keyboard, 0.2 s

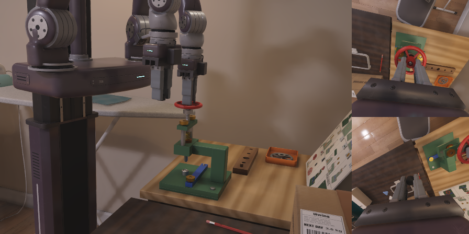R -30 161 884, -1 100 0, 57 0 82, 21. L 47 206 1060, 0 100 1, 35 -1 94, 24. Base. Camera 469, 1 24 97, 100 -4 0

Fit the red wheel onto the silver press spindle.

R> x21 L> x24
